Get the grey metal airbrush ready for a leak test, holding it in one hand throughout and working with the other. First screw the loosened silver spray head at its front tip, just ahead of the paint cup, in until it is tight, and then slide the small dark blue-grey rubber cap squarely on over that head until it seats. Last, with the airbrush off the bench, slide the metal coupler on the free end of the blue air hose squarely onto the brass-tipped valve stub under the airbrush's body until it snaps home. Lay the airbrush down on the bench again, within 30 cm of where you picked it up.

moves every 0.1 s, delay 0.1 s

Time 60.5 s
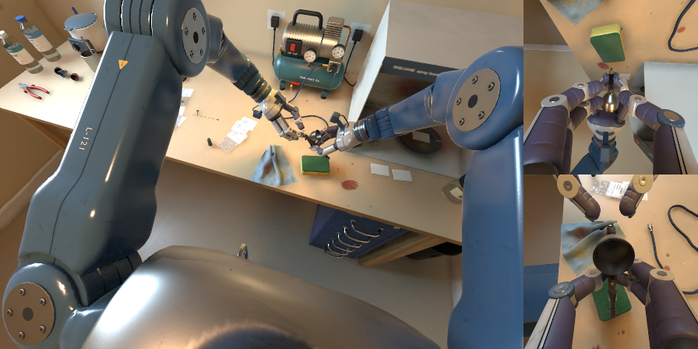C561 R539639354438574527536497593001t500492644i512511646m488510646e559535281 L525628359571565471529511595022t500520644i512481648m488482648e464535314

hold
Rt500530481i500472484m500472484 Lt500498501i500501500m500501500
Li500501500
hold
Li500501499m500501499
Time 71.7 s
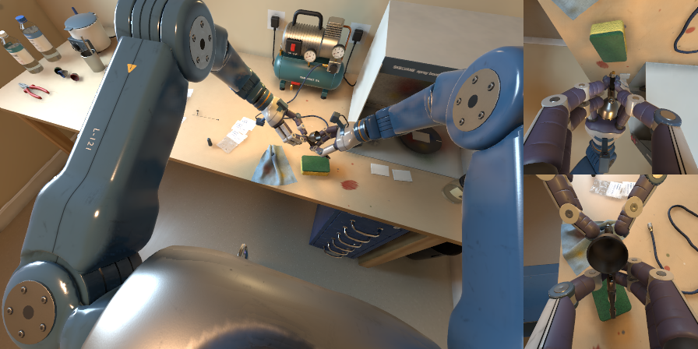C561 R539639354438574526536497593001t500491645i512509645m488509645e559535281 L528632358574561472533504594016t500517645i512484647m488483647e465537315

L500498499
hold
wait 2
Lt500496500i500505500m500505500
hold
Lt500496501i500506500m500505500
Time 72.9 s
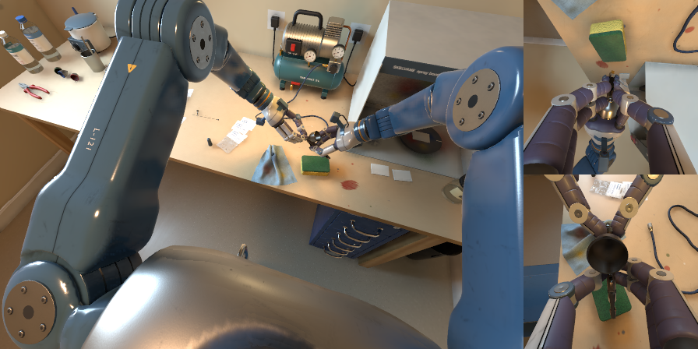C561 R539639354438574526536497593001t500491645i512509645m488509645e559535281 L528631358574561472533504594001t500510646i512494647m488490648e465537315

Lt500489494i500506496m500510495
Lt500488493i500507496m500511494
Lt500488494i500507497m500512495
Lt500494498i500502500m500506498
Lt500501501i500498501m500500501
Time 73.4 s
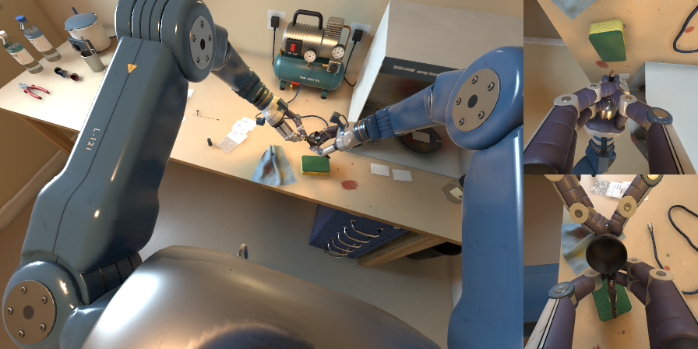C561 R539639354438574526536497593001t500491645i512509645m488510645e559535281 L528631358574561472533504594000t500508645i512499644m488491647e465537315

Lt500503501i500495501m500498500
Lt500505500i500493501m500496500
Lt500508500i500489501m500493499
Lt500508499i500490501
Lt500504500m500497500
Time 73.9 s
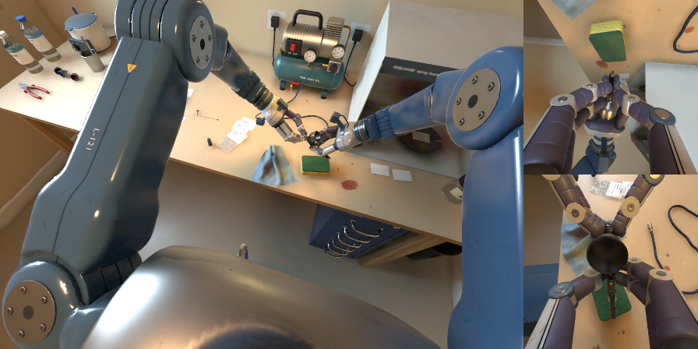C561 R539639354438574526536497593001t500491645i512509645m488509645e559535281 L528631358574561472533504594010t500515646i512490645m488485647e465537315

Li500496501
L500499498i500498501
hold
L500500497i500499500
hold
hold
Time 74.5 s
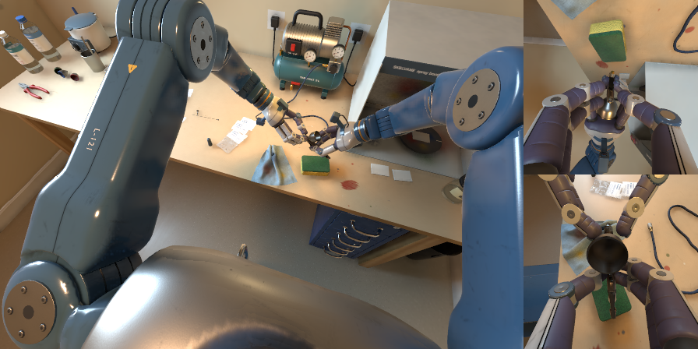C561 R539639354438574526536497593001t500491645i512509645m488509645e559535281 L528632358574561472533504594016t500517646i512485647m488484647e465537315

hold
L499498498
hold
L499498498
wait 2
Lt500495500i500504500m500506500
hold
Rt500533478m500474486 Lt500495500i500504500m500506500
Lt500495500i500505500m500506499
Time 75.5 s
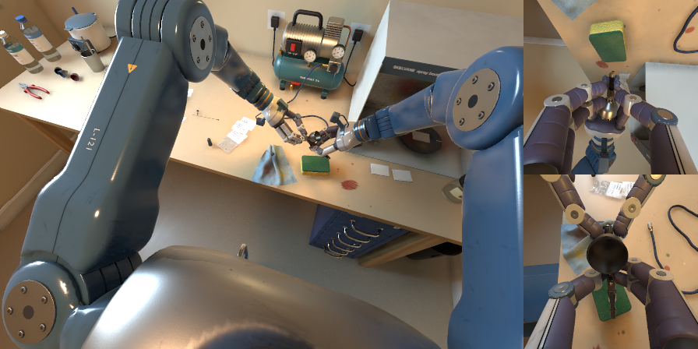C561 R539639354438574526536497593001t500491645i512509645m488509645e559535281 L528632358574561472533504594007t500513646i512488646m488489647e465537315

Lt500495500m500506499
Lt500495500i500505500m500501500
Lt500500499i500505500
Lt500498499i500502500m500502499
Lt500494497i500502498m500507497
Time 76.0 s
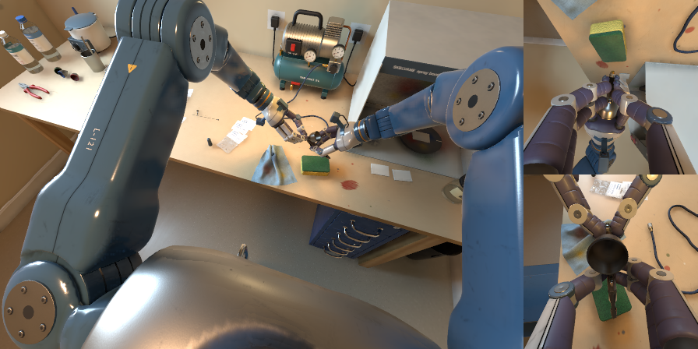C561 R539639354438574526536497593001t500491645i512509645m488510645e559535281 L528632358574561472533504594002t500511646i512494647m488490647e465537315

Lt500488495i500505497m500510496
Lt500486494i500507496m500513495
hold
Lt500491496i500502499m500512495
Lt500496498i500499500m500510496
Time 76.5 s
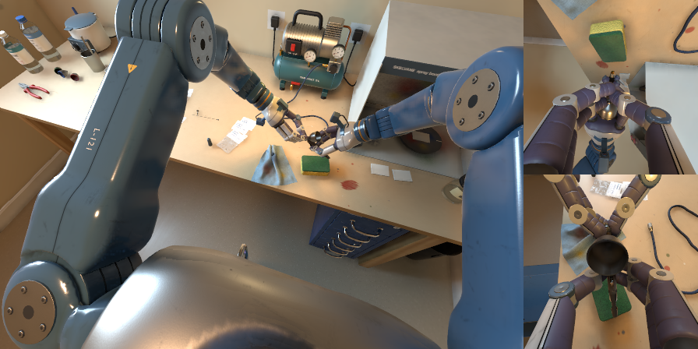C561 R539639354438574526536497593001t500491645i512509645m488510646e559535281 L528632358574561472533504594000t500507645i512497644m488490647e465537315

Lt500497499i500498501m500509497
Lt500498499m500507497
Lt500498499i500501500m500502499
Lt500500499i500500499m500499500
Lt500502499i500498499m500496500
Lt500504500i500495500m500495500
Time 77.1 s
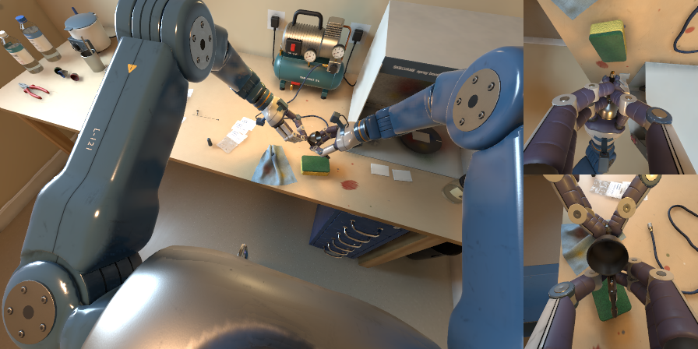C561 R539639354438574526536497593001t500491645i512509645m488510646e559535281 L528632358574561472533504594000t500509645i512497644m488489648e465537315

Lt500508500i500491501m500493499
Lt500508500i500491502m500496499
Lt500505500i500493502m500499499
Li500495502
L499498497t500500501m500501500
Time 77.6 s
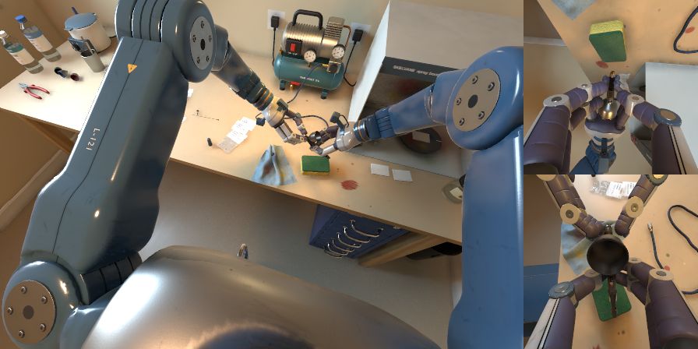C561 R539639354438574526536497593001t500491645i512509645m488510646e559535281 L528632358574561472533504594015t500517645i512486646m488483646e465537315

hold
L499498498
hold
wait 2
L500498497
hold
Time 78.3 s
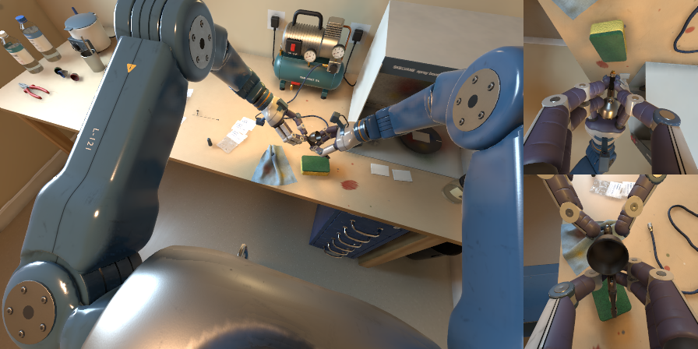C561 R539639354438574526536497593001t500491645i512509645m488510646e559535281 L528631357574561472533504594015t500517646i512485647m488484646e465537314

hold
L500499498
hold
Lt500494500i500505500m500505500
Ri500475486
Lt500494500i500505500m500505500
Lt500494500i500505500m500505500
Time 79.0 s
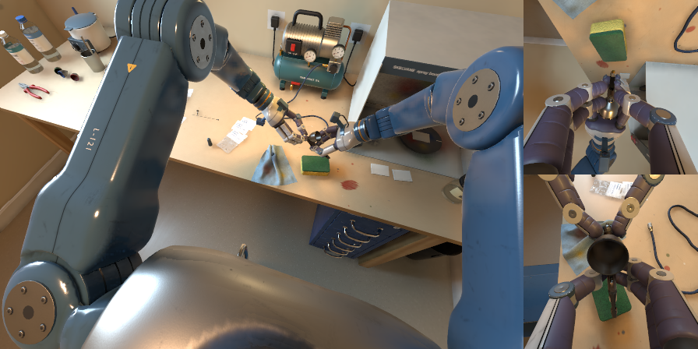C561 R539639354438574526536497593001t500491645i512509645m488510646e559535281 L528631357574561472533504594006t500512646i512489647m488488647e465537315

Lt500494500i500505500m500505500
Lt500500499i500505500m500505500
Lt500496498i500501499m500502499
Lt500491496i500504498m500506497
Lt500486494i500506497m500508496
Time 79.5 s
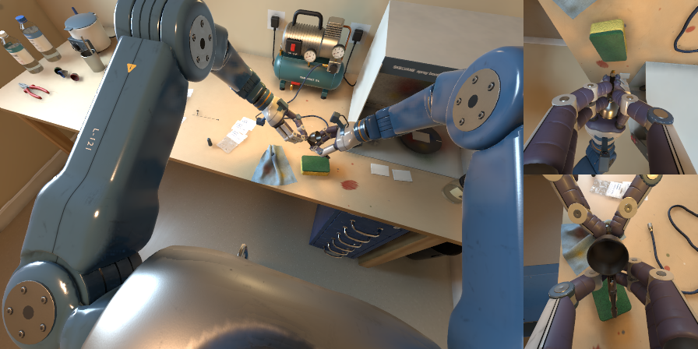C561 R539639354438574526536497593001t500491645i512509645m488510646e559535281 L528631357574561472533504594000t500509646i512494646m488490647e465537315

Lt500486493i500507496m500511495
Lt500488494i500506497m500512495
Lt500489495
Lm500513494
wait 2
L499498497496495502500
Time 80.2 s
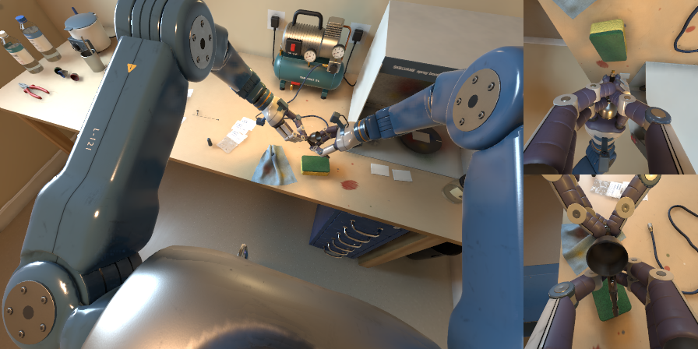C561 R539639354438574526536497593001t500492645i512509645m488510646e559535281 L528631357574561472533504594000t500507645i512498644m488490647e465537315

L499498497492492503500
L499498497494495502500
Lt500491496i500502499m500511495
Lt500496498i500499500m500508497
Lt500497499i500498501m500506498
Lt500498499m500505498
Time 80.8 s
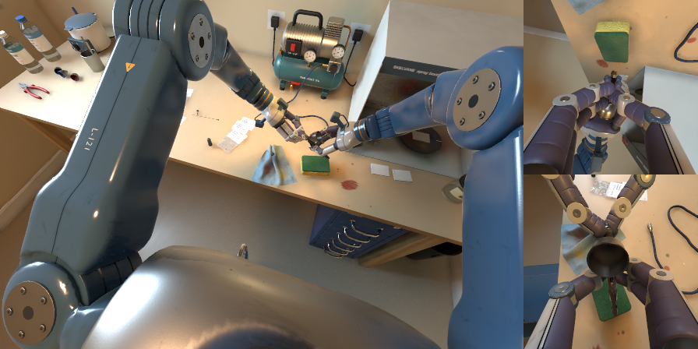C561 R539639354438574527537497593001t500492645i512509645m488510646e559535281 L528631357574562472526512596000t500506645i512496645m488490647e465536314

Rm500473484 Lt500499500i500501500m500502499
Lt500501500i500500499m500499500
Lt500503500i500498500m500497500
Lt500505500i500495500m500495500
Lt500510499i500491501m500492499
Lt500510500i500491502m500496500
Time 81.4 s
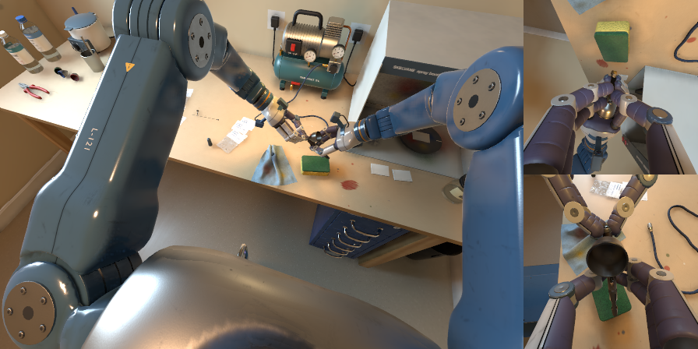C561 R539639354438574527537497593001t500491645i512509645m488510646e559535281 L528631357574562473526512596003t500511645i512494644m488487647e465536314

Lt500507500i500493502
Lt500502500i500495501m500501500
Lt500499500m500501500
hold
hold
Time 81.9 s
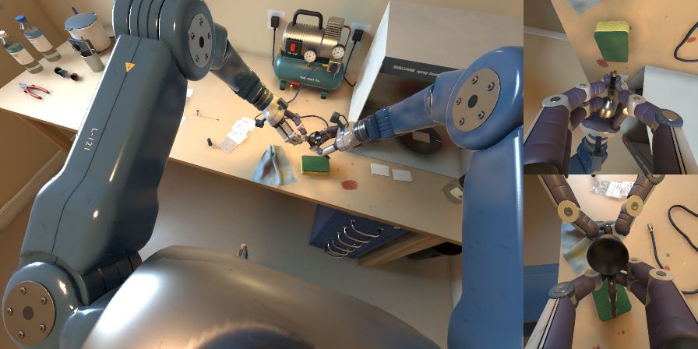C561 R539639354438574526536497593001t500491645i512509645m488510646e559535281 L528631357574562472526512596016t500517645i512484646m488484646e465536314

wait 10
Rt500533477i500476487
hold
hold
hold
hold
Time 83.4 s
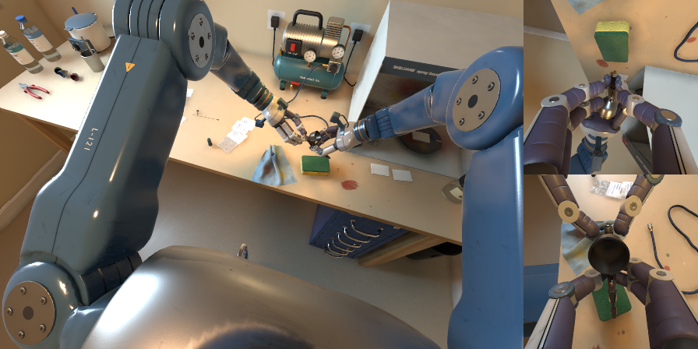C561 R539639354438574526536497593001t500492645i512510646m488510646e559535281 L528631357574562472526512596016t500517645i512484646m488484646e465536314

hold
hold
hold
hold
hold
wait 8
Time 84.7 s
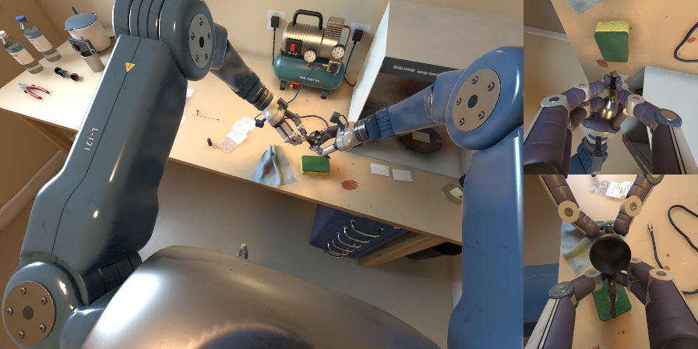C561 R539639354438574526536497593001t500492645i512510646m488510646e559535281 L528631357574562472526512596016t500517645i512484646m488484646e465536314

hold
hold
L500499498
L501500499
hold
hold
L499498498
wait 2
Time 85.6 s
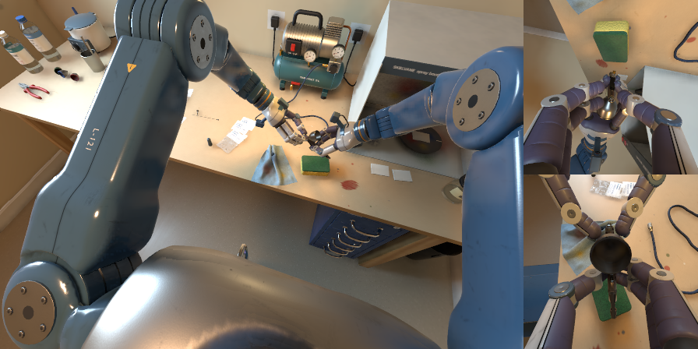C561 R539639354438574526536497593001t500492645i512510646m488510646e559535281 L528631358574562472526512596016t500517645i512484646m488484646e465537314

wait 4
L500499498
hold
hold
Rt500532478i500474486 Lt500496500i500504500m500505500
L499499498
Lt500496500m500505500
Lt500496500i500504500m500505500
Lt500496500i500504500m500505500
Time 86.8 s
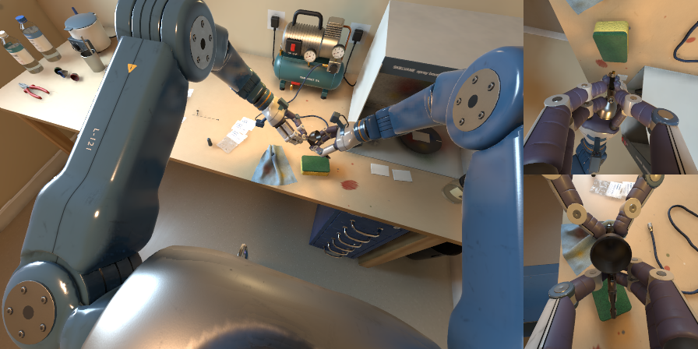C561 R539639354438574526536497593001t500492645i512510646m488510646e559535281 L528632358574562472526512596008t500513645i512488646m488489647e465537315

Lt500496500i500504500m500505500
Lt500501500i500504500m500500499
Li500504500m500500499
Li500504500
Lt500495498i500501499m500505498
